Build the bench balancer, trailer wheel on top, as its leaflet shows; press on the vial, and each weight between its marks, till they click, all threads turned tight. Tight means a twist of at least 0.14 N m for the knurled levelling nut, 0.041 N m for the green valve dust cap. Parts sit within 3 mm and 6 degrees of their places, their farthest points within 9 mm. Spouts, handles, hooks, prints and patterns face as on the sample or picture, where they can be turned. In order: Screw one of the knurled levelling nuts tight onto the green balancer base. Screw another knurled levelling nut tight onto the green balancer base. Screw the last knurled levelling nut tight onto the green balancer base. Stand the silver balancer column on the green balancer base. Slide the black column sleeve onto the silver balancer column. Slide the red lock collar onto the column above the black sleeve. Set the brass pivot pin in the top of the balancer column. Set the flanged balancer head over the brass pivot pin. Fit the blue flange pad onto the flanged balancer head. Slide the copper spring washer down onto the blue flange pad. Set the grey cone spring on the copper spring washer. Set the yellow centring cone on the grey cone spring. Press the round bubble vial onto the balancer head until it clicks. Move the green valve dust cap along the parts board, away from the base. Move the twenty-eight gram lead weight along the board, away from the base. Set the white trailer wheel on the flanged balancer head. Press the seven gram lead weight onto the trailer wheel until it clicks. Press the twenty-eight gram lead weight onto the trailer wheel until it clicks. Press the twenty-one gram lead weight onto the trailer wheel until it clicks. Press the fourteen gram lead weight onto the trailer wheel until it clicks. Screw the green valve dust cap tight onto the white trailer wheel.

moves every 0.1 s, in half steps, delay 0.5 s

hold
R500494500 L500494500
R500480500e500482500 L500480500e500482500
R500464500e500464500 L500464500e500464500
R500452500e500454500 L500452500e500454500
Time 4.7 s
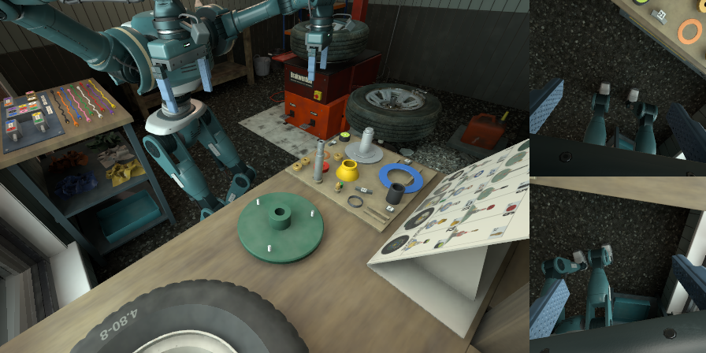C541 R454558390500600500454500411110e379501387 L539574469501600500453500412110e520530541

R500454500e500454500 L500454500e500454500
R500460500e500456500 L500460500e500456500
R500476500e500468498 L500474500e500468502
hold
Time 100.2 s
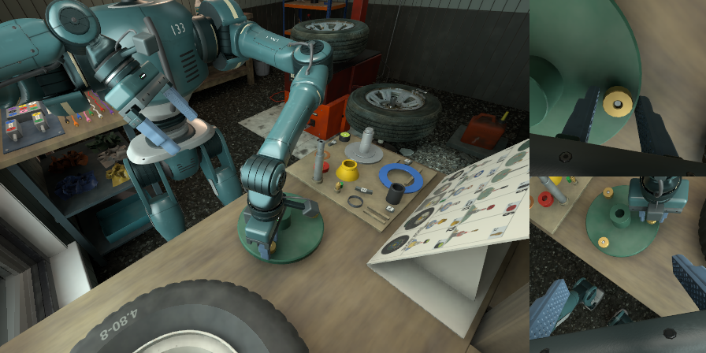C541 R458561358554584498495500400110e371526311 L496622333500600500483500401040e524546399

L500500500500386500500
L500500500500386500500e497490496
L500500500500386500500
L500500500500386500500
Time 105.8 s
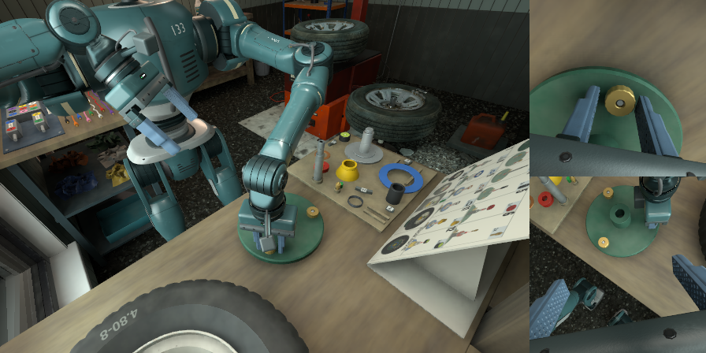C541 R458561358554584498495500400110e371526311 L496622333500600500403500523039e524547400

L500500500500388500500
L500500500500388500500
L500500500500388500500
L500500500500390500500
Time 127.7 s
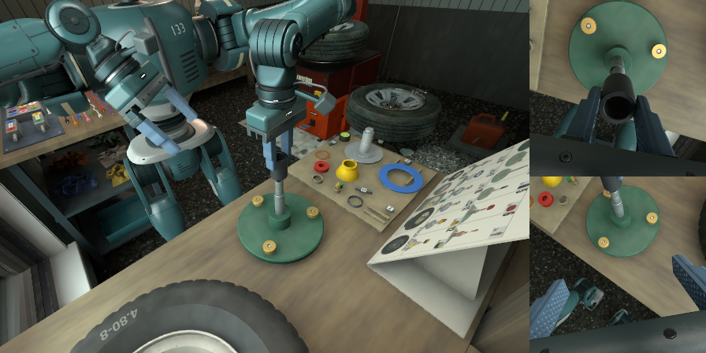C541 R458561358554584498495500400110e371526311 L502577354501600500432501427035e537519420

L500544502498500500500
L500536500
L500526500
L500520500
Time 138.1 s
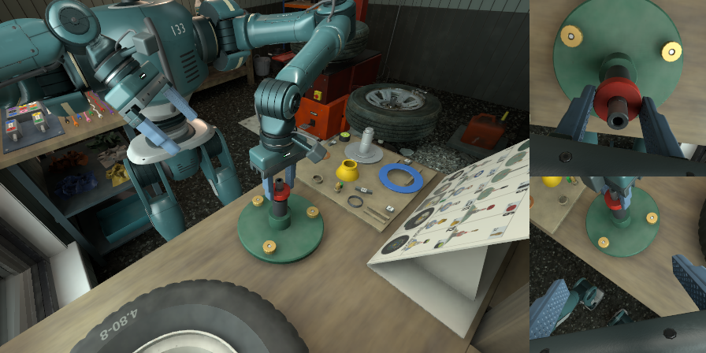C541 R458561358554584498495500400110e371526311 L503598354501600500420500440047e538529418

hold
hold
L500476500
L502450502500500500468
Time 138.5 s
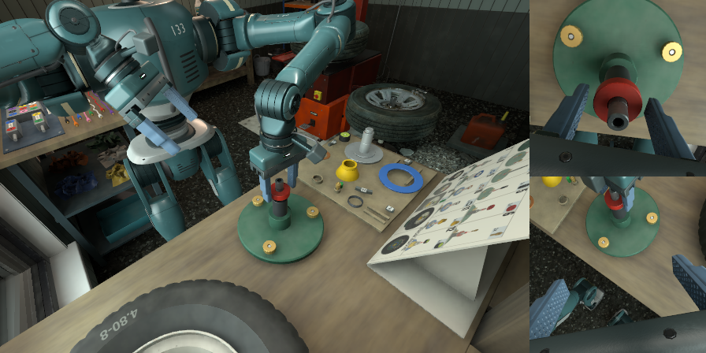C541 R458561358554584498495500400110e371526311 L503598354501600500420500440062e538529418

L514430510e504462520
L530432521500498500500e511462537
L558464538500496500500
L579508555500494500500
L588542560502494500500
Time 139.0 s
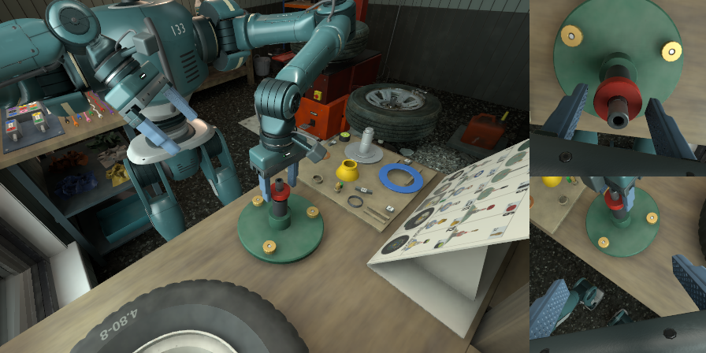C541 R458561358554584498495500400110e371526311 L503595354501600500420500440062e538527419

L584560558502496500500
L579568553500496500500
L577570553500494500500
L579568553500494500500e511524561
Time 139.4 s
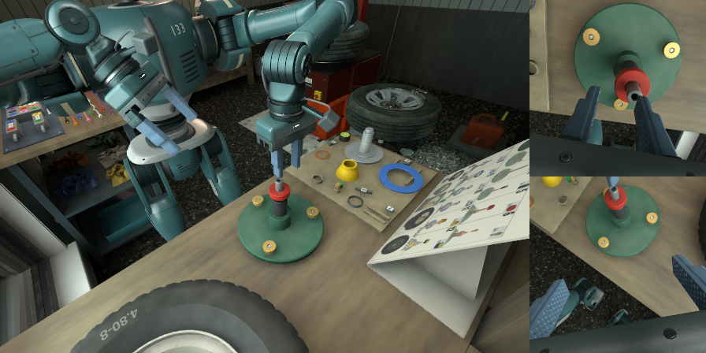C541 R458561358554584498495500400110e371526311 L511585360501600499421500439030e542524430

L576566551500496500500
L562554542500496498500
L546542532
L526524518
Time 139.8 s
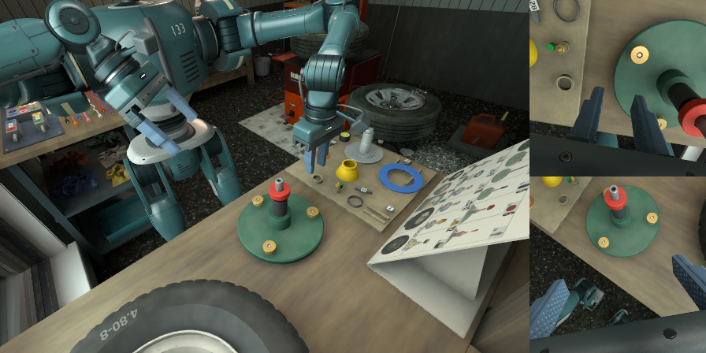C541 R458561358554584498495500400110e371526311 L528597371500600500423500436030e547531445

hold
hold
hold
hold
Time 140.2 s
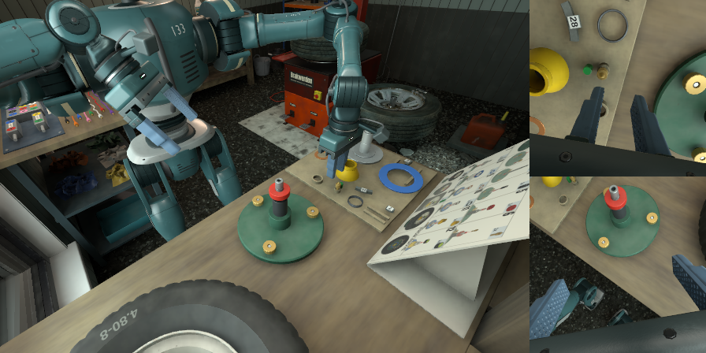C541 R458561358554584498495500400110e371526311 L543610381500600500426500433030e548535454

L500512498
L500526498
L500536500500498502500
L500536500
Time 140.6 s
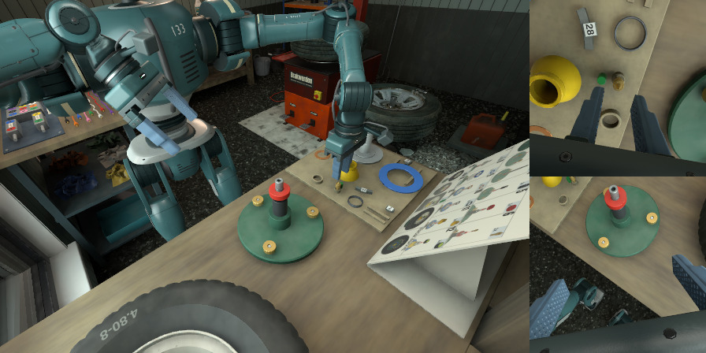C541 R458561358554584498495500400110e371526311 L545612382501600500426500433030e548536454

L500536500500500500500
L500530500
L498518500
hold
L500500500
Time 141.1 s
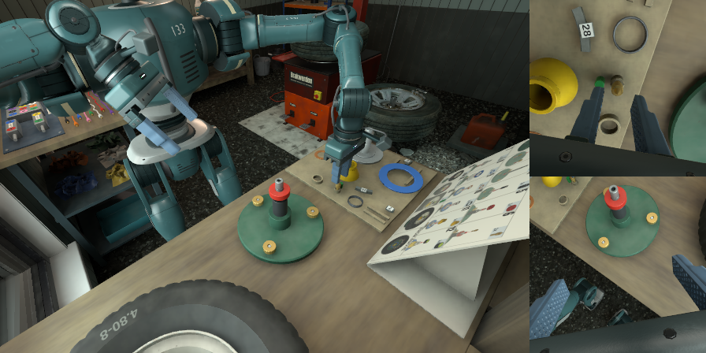C541 R458561358554584498495500400110e371526311 L545616382500600500426500433030e548538453

L500500500500500500480
hold
hold
hold
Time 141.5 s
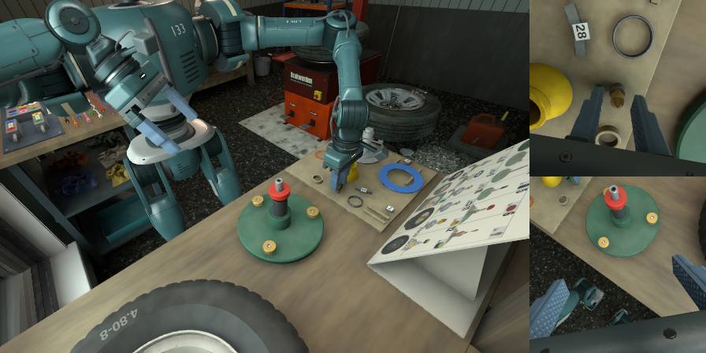C541 R458561358554584498495500400110e371526311 L545622382500600500426500433030e548540452

hold
hold
hold
hold
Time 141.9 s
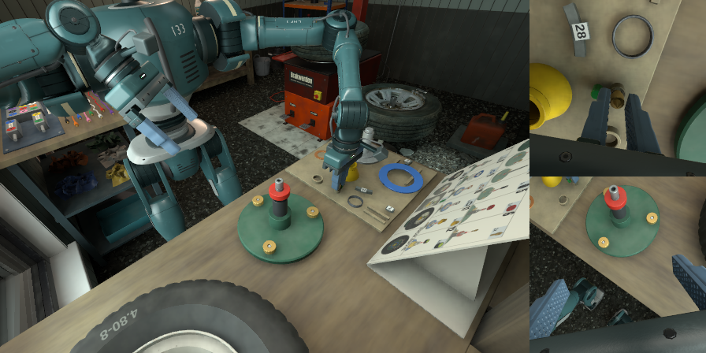C541 R458561358554584498495500400110e371526311 L545622382500600500426500433013e548540452

L500476500
L495450497
L479428483
L461422473e498466478
L442424460e495462462
L430428451
L424434451
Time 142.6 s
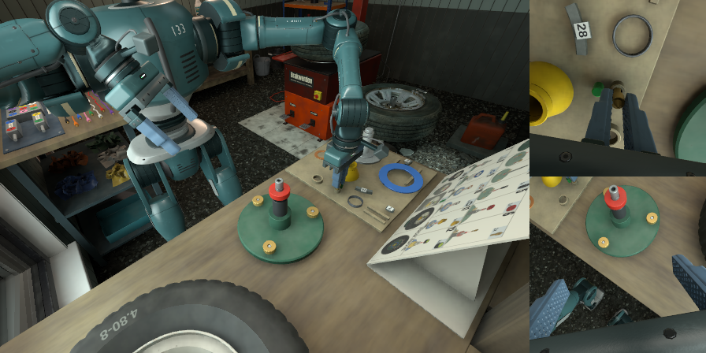C541 R458561358554584498495500400110e371526311 L545619382500600500426500433013e548540452

L423430447
L423434447
L423434447
L424434449
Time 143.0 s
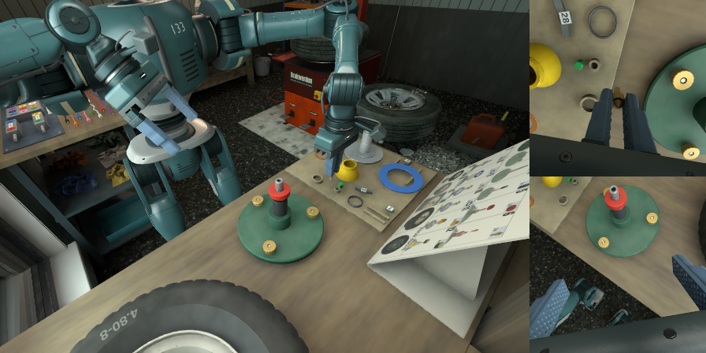C541 R458561358554584498495500400110e371527311 L533602375501600500426500433013e547532447

L424440451e468462435
L435460455
L449482464
L472498481
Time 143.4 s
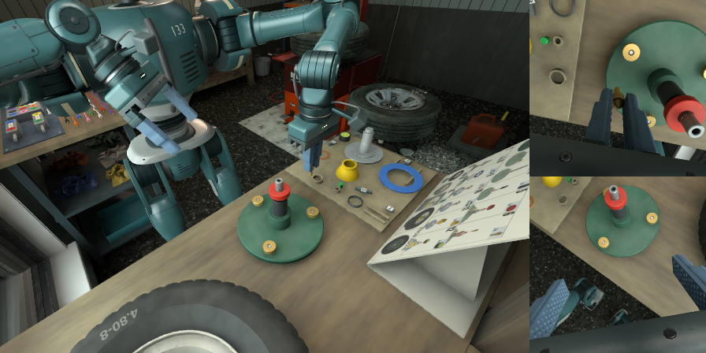C541 R458561358554584498495500400110e371526311 L517588364501600500426500433013e544525433

hold
hold
L500500500
L500502500
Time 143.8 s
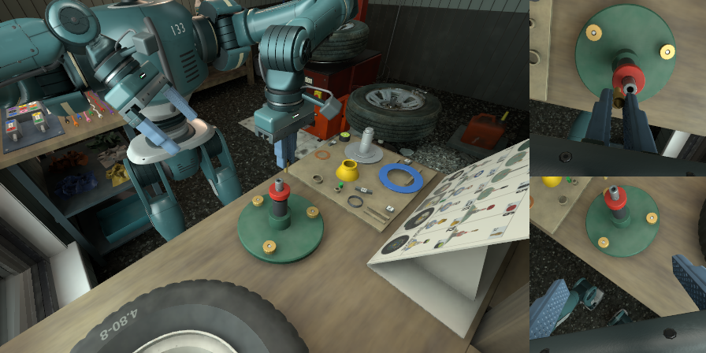C541 R458561358554584498495500400110e371526311 L504579355501600500426501433013e538520421

L500512500
L500522502
L500522502
L500516502
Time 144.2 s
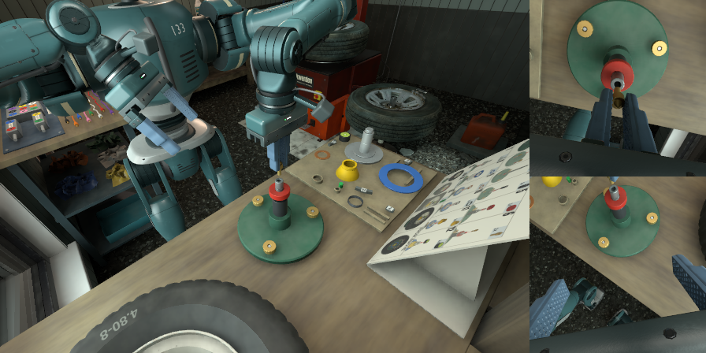C541 R458561358554584498495500400110e371526311 L502579354501600500426500433013e537520420

L500514500
L500514500
L500516500
L500516500
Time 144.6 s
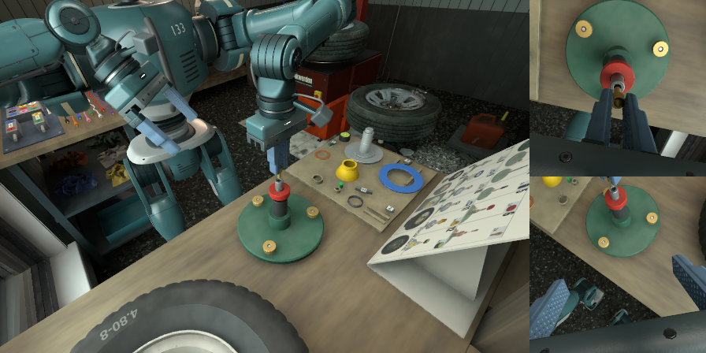C541 R458561358554584498495500400110e371526311 L502582354501600500426500433013e537521420

L500516500
L500514500
hold
hold
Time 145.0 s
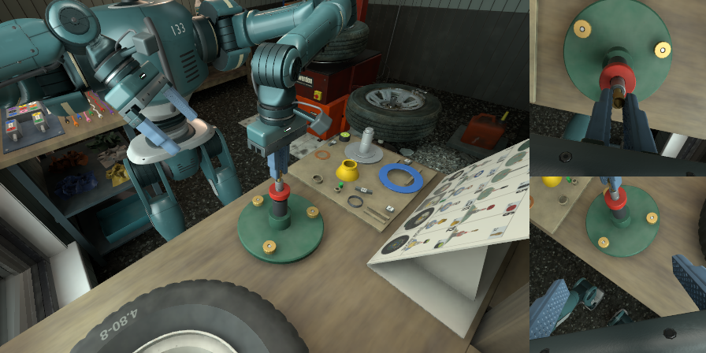C541 R458561358554584498495500400110e371526311 L502586354501600500426500433013e538523420

hold
L500500500500500500515
hold
hold
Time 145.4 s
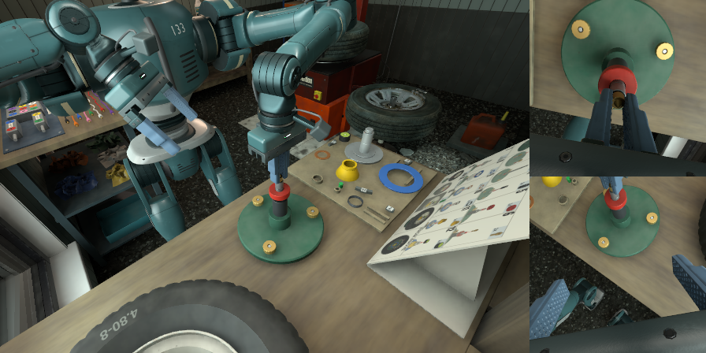C541 R458561358554584498495500400110e371526311 L502588354500600500426500433013e538524419

hold
hold
hold
L500478500
L505458505500500500520
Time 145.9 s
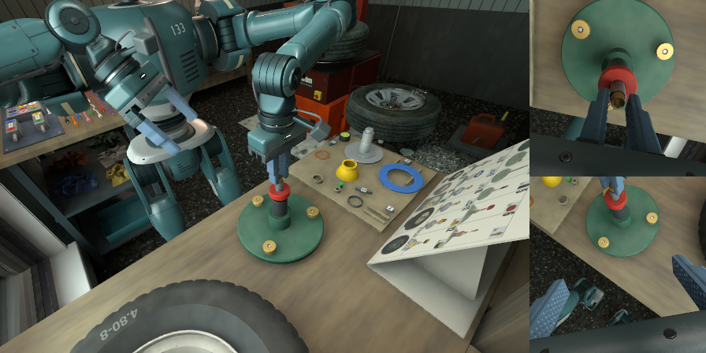C541 R458561358554584498495500400110e371526311 L502588354500600500426500433028e538524419

L525454524
L547466546e523482559
L564488564500498500500
L572508573
L576520576502496500500
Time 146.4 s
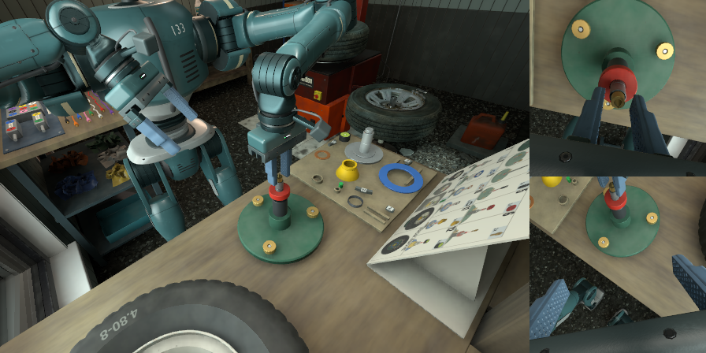C541 R458561358554584498495500400110e371526311 L502585354501600500426500433028e538522420

L576524576
L576524576
L576522576500498500500e509518594
L576520576500496500500e502516591
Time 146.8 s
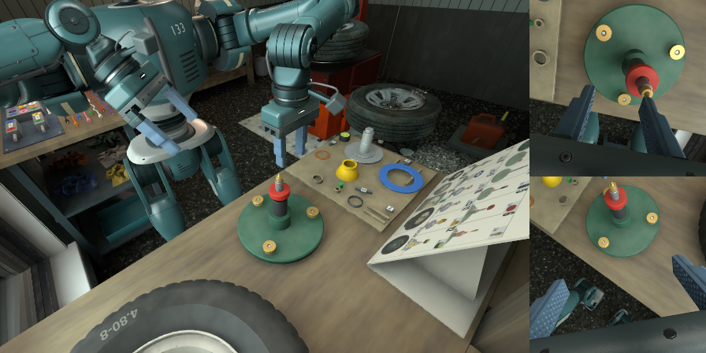C541 R458561358554584498495500400110e371526311 L512580364501600499426500432048e544522435

L576520576
L576522576
L576522576500498500500
L576522574500496500500
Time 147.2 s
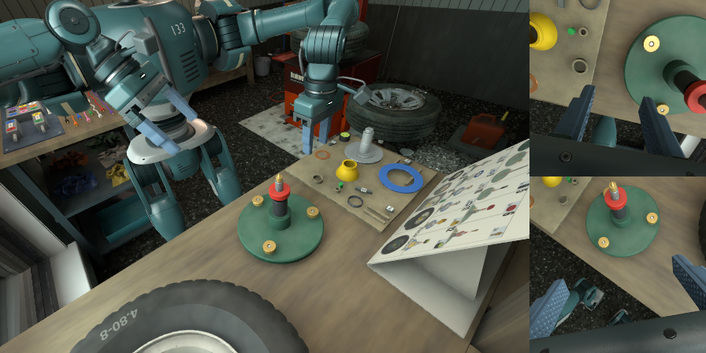C541 R458561358554584498495500400110e371526311 L529585380500600500427500431048e547526455

L576522576502496500500
L576520576
L576520576502498498500
L576520574500496498500
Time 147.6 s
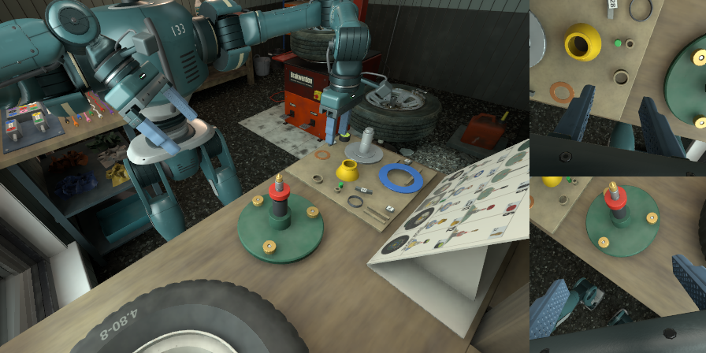C541 R458561358554584498495500400110e371526311 L545589396500600499429500430048e546531473

L572520573
L560518560500498500500
L545514545
L524506522
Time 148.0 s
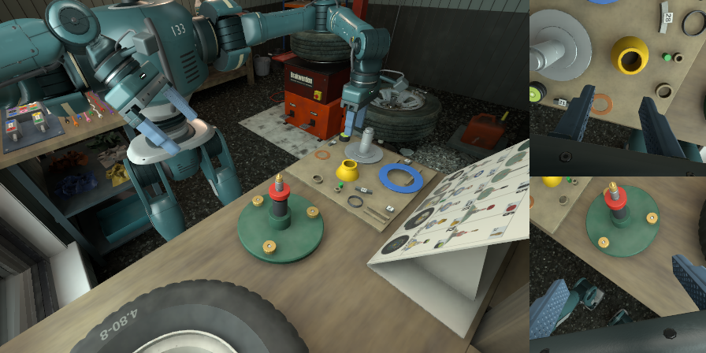C541 R458561358554584498495500400110e371526311 L560594411500600500430500428048e542536485

L507502507
L500500500
hold
L500502500
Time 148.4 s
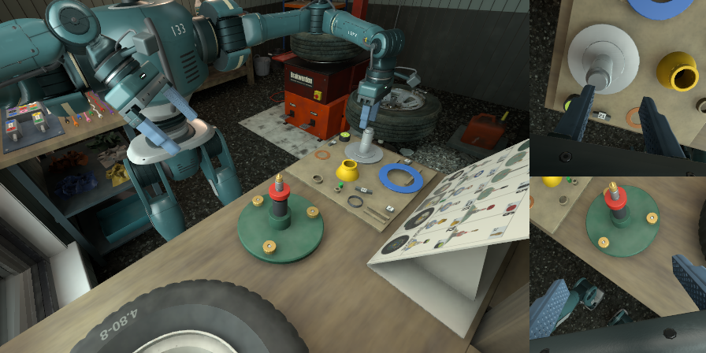C541 R458561358554584498495500400110e371526311 L574598425500600499432499427048e539538492

L500516500
L500534500502498500500
L500544500
L500542498
L500544500
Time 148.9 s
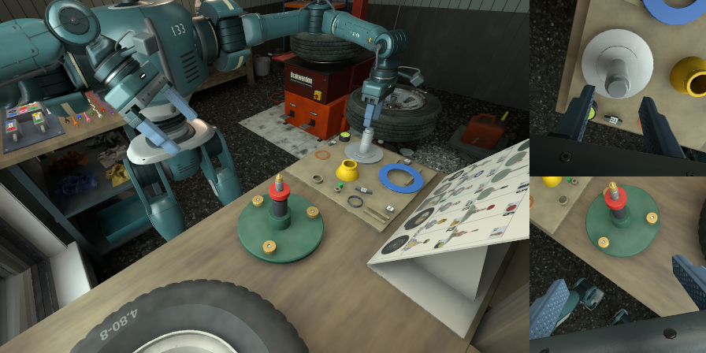C541 R458561358554584498495500400110e371526311 L576598427500600499432500427048e539538492

L500544502e503500495
L500542502e503498495
L500536500e505500495
L500524498e504502497
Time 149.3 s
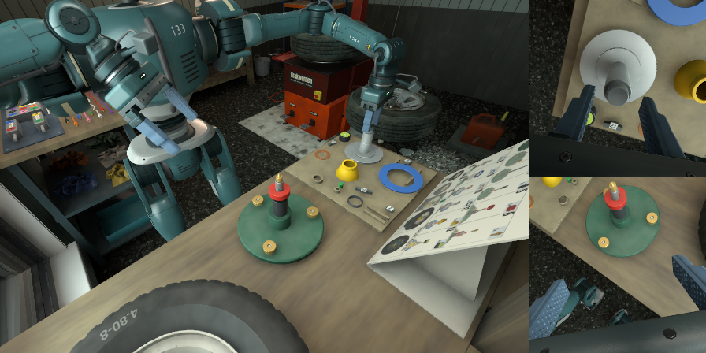C541 R458561358554584498495500400110e371526311 L576604427500600500432500426048e540539491

Le500500498
hold
L500498502500500500475
hold
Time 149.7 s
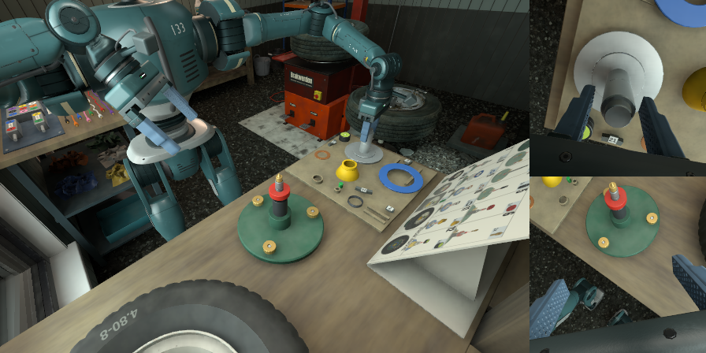C541 R458561358554584498495500400110e371526311 L576614427500600500432500426048e541539489

L500500500
hold
hold
hold
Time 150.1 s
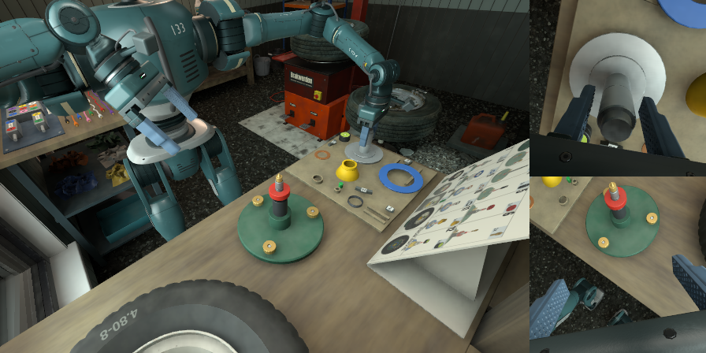C541 R458561358554584498495500400110e371526311 L576616426500600500432500426048e541539489

hold
hold
hold
hold
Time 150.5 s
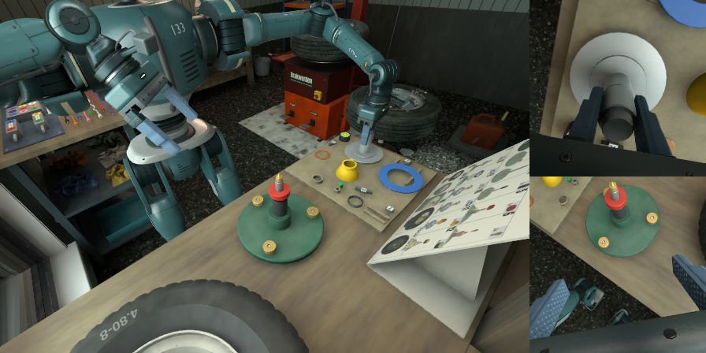C541 R458561358554584498495500400110e371526311 L576616427500600500432500426032e541539489

L497478496
L490454490
L472432468
L448426450
L435430434
L430440429e512480467
L428448426e517476456
L426450426e518478450
L426452428e516476444
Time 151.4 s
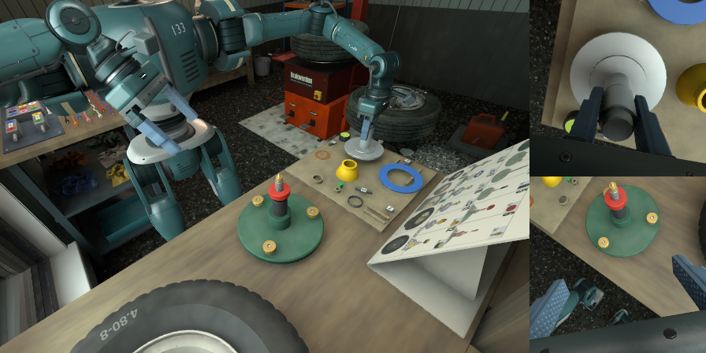C541 R458561358554584498495500400110e371526311 L574608424500600500432500426032e541538490

L426452426e515472436
L426452426e512468433
L426452426e509468425
L426452426e504464422
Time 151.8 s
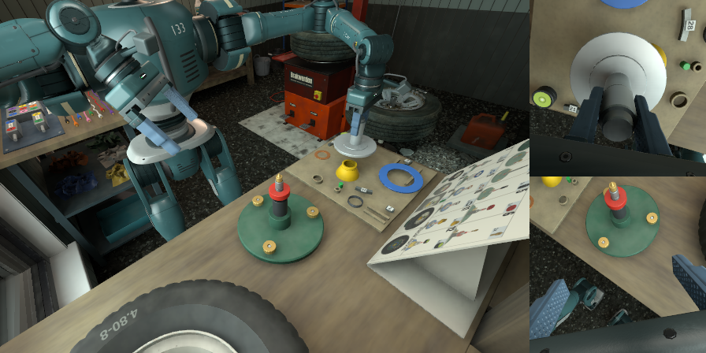C541 R458561358554584498495500400110e371526311 L558595408501600501432501426032e544534480

L426452426
L426452426
L426452426
L426454426498502500500
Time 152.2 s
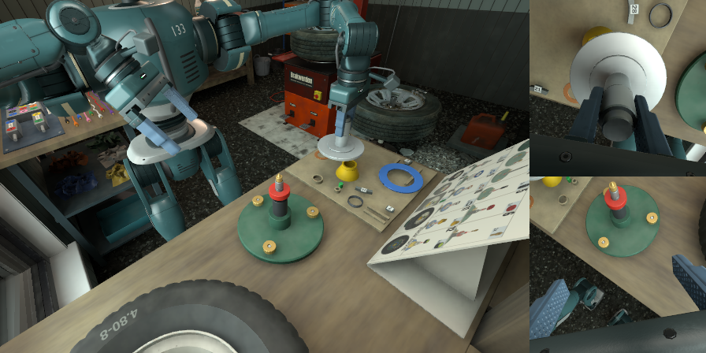C541 R458561358554584498495500400110e371526311 L544586395500600501432501426032e546529470

L426458426e474466411
L421470423e467470408
L424482424e464478411
L436494436e466488425
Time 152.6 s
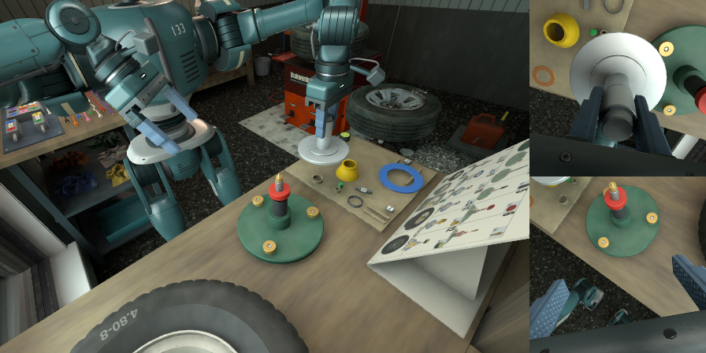C541 R458561358554584498495500400110e371526311 L527576378501600501432501426032e546520447

L453498454
L475498476
hold
L500498500
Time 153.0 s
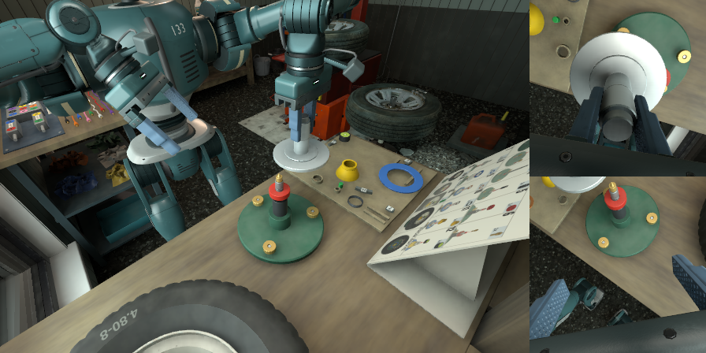C541 R458561358554584498495500400110e371526311 L513569364501600500432501427032e541516433

hold
L500500500
L500514502
L501530504
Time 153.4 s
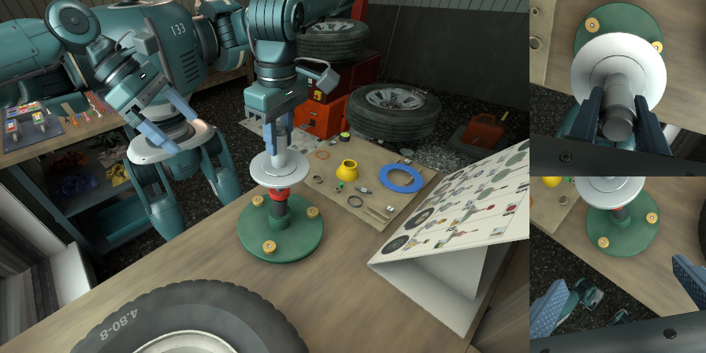C541 R458561358554584498495500400110e371526311 L502568354501600500432501427032e535514421

L501534504
L502526502
L500518500
L500516502
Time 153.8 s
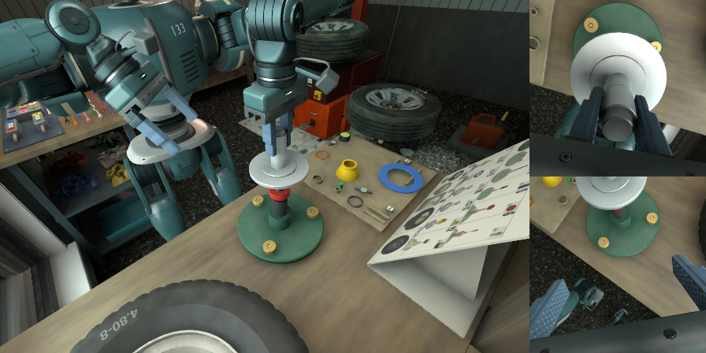C541 R458561358554584498495500400110e371526311 L502569354501600500432500427032e536515421

L500524500
L500532500
L500532500
L500522500
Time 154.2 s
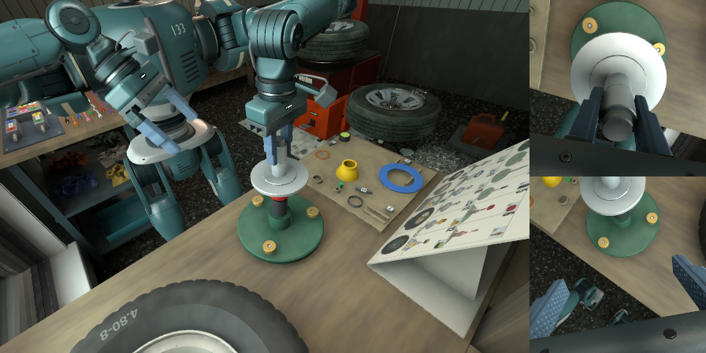C541 R458561358554584498495500400110e371526311 L503575354501600500432500427032e537518421

L500510500
hold
hold
L500502502500500500515
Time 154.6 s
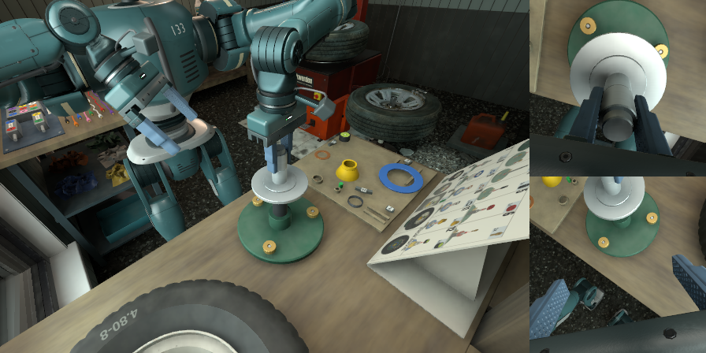C541 R458561358554584498495500400110e371526311 L502580354500600500432500427032e537520420

hold
hold
hold
hold
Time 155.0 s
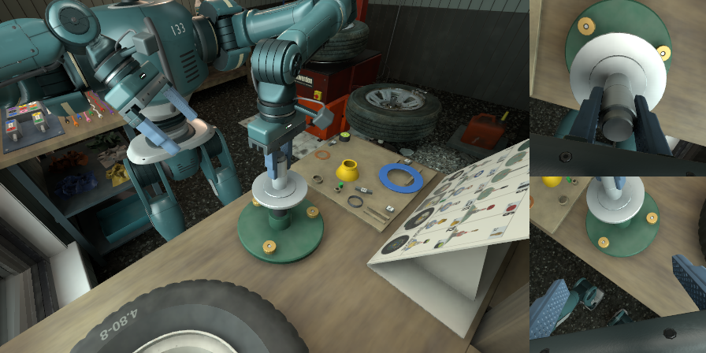C541 R458561358554584498495500400110e371526311 L502583354501600500432500427032e537521420

hold
L500476500
L502450500
L506424501500498500500e494462509
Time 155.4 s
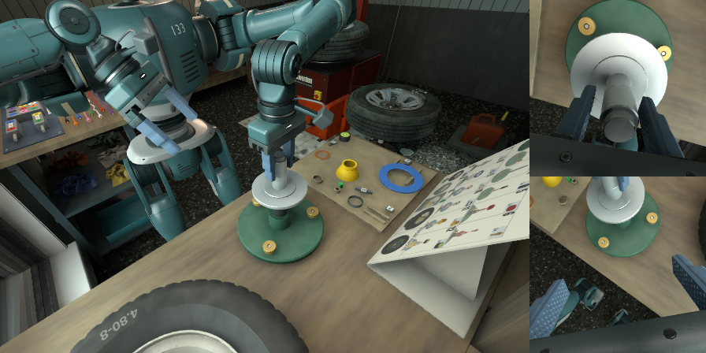C541 R458561358554584498495500400110e371526311 L503584354501600500432500427047e537521420

L516420507500498500495e495460517
L545444523502494498500
L576480539502488498500
L594514550502486500500
L599536551502486500500
